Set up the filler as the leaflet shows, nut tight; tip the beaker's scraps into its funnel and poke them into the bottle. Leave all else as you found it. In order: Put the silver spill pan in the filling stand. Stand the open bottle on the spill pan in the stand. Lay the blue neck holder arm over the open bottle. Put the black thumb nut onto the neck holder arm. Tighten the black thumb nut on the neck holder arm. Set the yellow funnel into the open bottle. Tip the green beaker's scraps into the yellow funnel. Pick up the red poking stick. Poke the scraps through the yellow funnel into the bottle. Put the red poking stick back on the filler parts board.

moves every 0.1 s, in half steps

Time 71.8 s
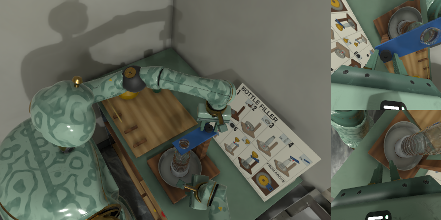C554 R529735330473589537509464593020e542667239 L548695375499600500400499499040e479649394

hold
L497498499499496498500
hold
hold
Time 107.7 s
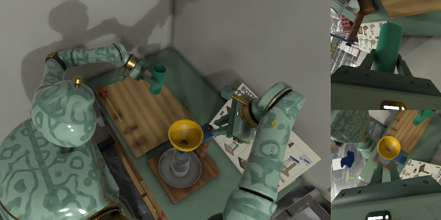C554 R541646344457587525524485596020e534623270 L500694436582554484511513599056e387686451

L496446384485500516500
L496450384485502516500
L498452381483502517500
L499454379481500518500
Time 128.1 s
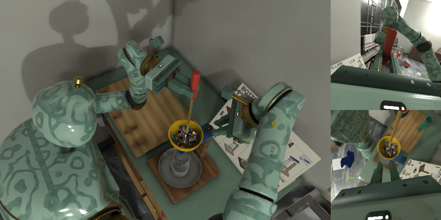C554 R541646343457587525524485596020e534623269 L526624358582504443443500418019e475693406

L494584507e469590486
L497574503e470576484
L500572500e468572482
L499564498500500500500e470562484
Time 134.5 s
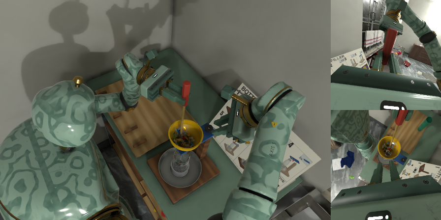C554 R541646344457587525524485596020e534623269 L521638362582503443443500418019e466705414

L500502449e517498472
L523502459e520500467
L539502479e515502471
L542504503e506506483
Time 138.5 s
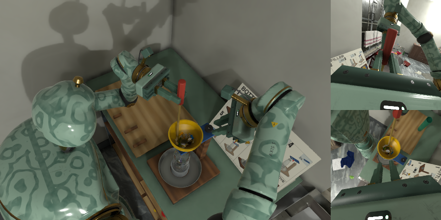C554 R541646344457587525524485596020e534623269 L518635363582503443443500418019e465702418

L509502428e529492459
L542504448e527500453
L562502477e519504461
L561502513e507508480
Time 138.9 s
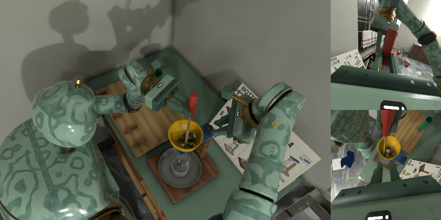C554 R541646343457587525524485596020e534623269 L526636352582504443443500418019e471701409

L548504542e494510502
L520504559e483510522
L489502560e477508535
L461502543e474508538
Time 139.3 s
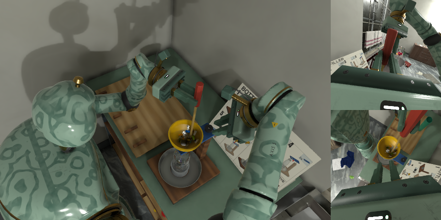C554 R541646344457587525524485596020e534623269 L530637363582503443443500418019e468703413

L447504518e476506533
L446504488e487502518
L459504464
L484502453
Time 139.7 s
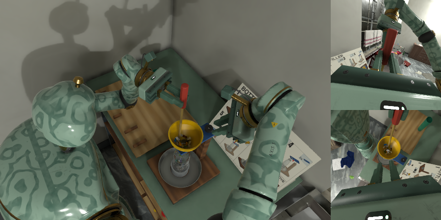C554 R541646344457587525524485596020e534623269 L520638361582503443443500418019e465704417

L507502450
L527502464e519502465
L541502484e513506467
L540504508e504508483
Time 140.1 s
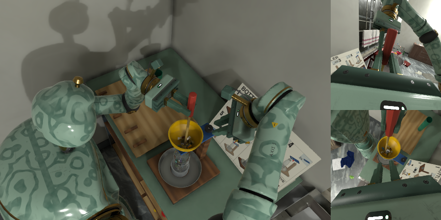C554 R541646343457587525524485596020e534623269 L525639355582503443443500418019e468704411

L530504527e496508501
L510504539e489506515
L491502538e483506522
L475502524
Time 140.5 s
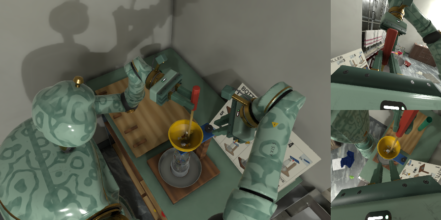C554 R541646344457587525524485596020e534623269 L528640362582503443443500418019e466705413

L468502510
L469504492
L478508481
L499528479
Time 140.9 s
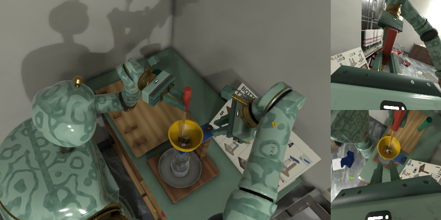C554 R541646344457587525524485596020e534623269 L523641361582503443443500418019e464706415

L517540487e492540473
L515496494e512498487
L504436500e532438511
L482402515e530404534
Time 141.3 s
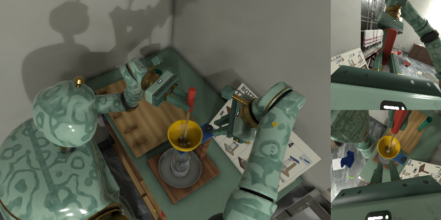C554 R541646344457587525524485596020e534623269 L525637360582504443442500418019e466705413

L468406527e514408542
L474440523e502444529
hold
L500496500
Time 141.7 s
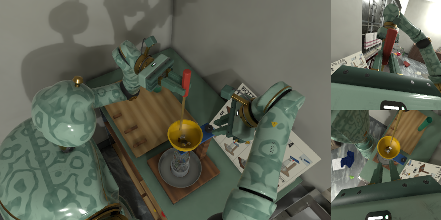C554 R541646344457587525524485596020e534623269 L521626363582503443443500418019e468692419

L499500498
L499502503
L506520515
L514538525
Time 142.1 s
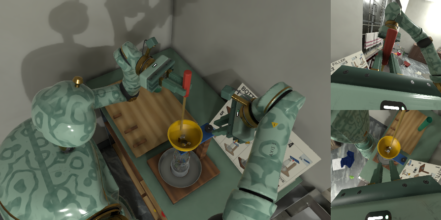C554 R541646343457587525524485596020e534623269 L521628365582503443443500418019e467694419

L512542519
L505538502e489540489
L504540477e497540475
L508546460e499544464
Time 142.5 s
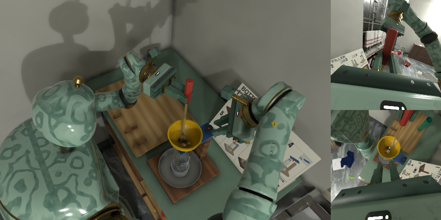C554 R541646344457587525524485596020e534623269 L524638364582503443443500418019e465703417

L509554462e494550462
L506548472
L503496484
L494438496
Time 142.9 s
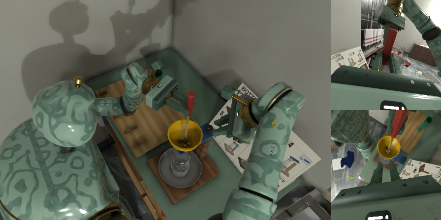C554 R541646344457587525524485596020e534623269 L525642359582503443443500418019e464710411

L472428504e522430530
L453452511e503454531
L461488510e493490520
L486516503e490518502
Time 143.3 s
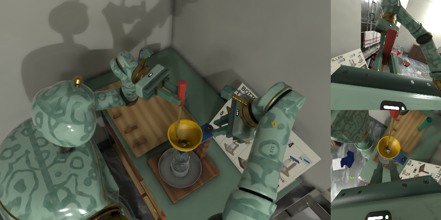C554 R541646344457587525524485596020e534623269 L518635361582503443443500418019e466700417

L516534496e492538484
L532542490e494544472
L531550490e490552468
L523546493
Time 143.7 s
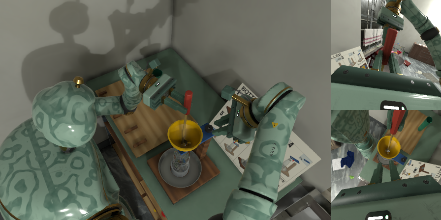C554 R541646343457587525524485596020e534623269 L524644360582503443443500418019e465709412

L512494498
L502438495e530440510
L487432477e534432506
L477460462e524456495
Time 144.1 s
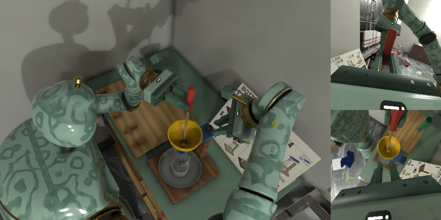C554 R541646344457587525524485596020e534623269 L524635356582503443443500418019e468702412

L481494473e508492493
L493518492e495518493
L504530511e486534497
L512534521e478538500
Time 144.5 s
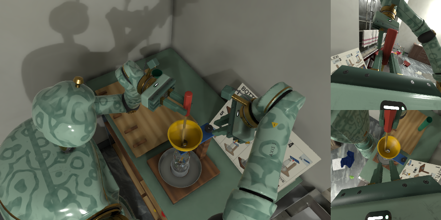C554 R541646344457587525524485596020e534623269 L523638355582503443443500418019e468704411

L514544525e471546498
L510544522e473546497
L507494512e500496506
L506438500e530440512
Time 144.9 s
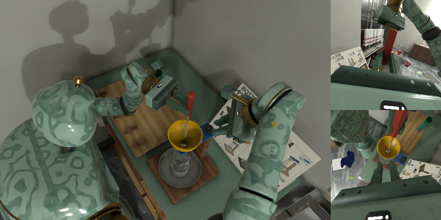C554 R541646344457587525524485596020e534623269 L525642359582503443442500418019e465710411

L519430482e540428498
L534454472e535454478
L528490479e517492477
L508518493e498520488
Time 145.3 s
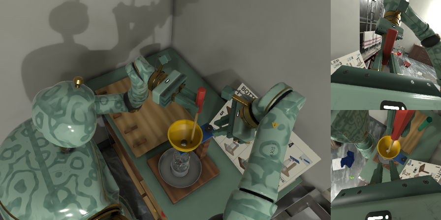C554 R541646343457587525524485596020e534623269 L531635355582503443443500418019e471700409

L485534510e482536503
L471538520e471542513
L473548519e466548511
L479546512e466546506
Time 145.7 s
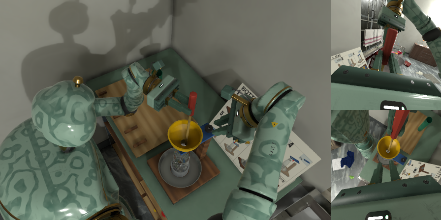C554 R541646344457587525524485596020e534623269 L526644359582503443443500418019e466709410

L488494507e496494512
L491434505e526434522
L482404513e531406535
L469406527e516408543
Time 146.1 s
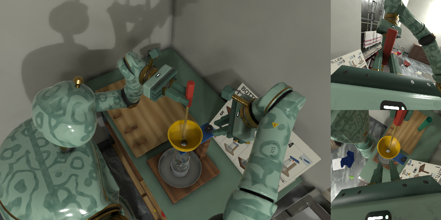C554 R541646343457587525524485596020e534623269 L524634360582503443443500418019e468700415

L474440523e505444530
hold
hold
hold
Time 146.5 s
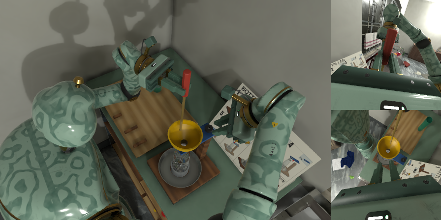C554 R541646344457587525524485596020e534623269 L521626363582503443443500418019e468692419

hold
hold
L497488503501500502500
L495478508500500504500
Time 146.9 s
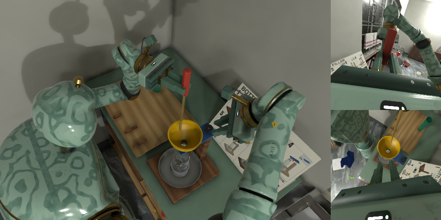C554 R541646343457587525524485596020e534623269 L521625364582504443443499418019e469691419

L486484525494500513500
L474498544489498521500
L461524566485498529500
L451548581482496537500e430510569
